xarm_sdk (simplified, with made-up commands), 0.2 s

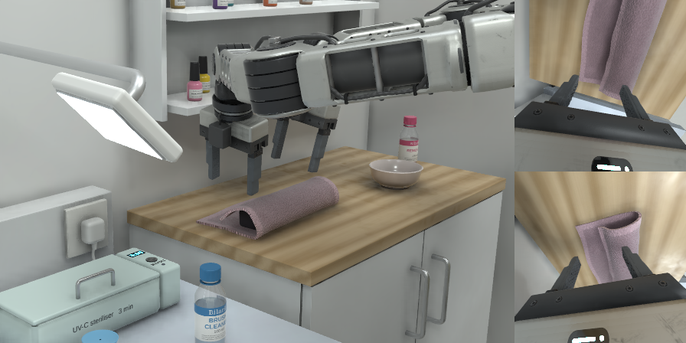R 535 -132 906, 15 15 -98, -98 13 -13, 76. L 557 52 907, 11 -18 -98, -98 12 -14, 76. Base. Camera -122 1128 1274, 49 -83 -27, -86 -51 2
right.set_servo_cartesian([535.4, -132.3, 906.4, -172.2, 9.6, -96.0])
right.set_gripper_position(589)
left.set_servo_cartesian([556.6, 52.3, 907.1, -172.0, -9.6, -98.4])
left.set_gripper_position(585)
base.move(0.0, 0.0, 0.0)

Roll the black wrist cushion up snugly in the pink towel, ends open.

right.set_servo_cartesian([503.0, -131.7, 903.0, -165.0, 9.6, -94.8])
right.set_gripper_position(728)
left.set_servo_cartesian([525.6, 49.8, 903.8, -164.6, -9.4, -99.6])
left.set_gripper_position(724)
base.move(-0.3, 0.0, 0.0)
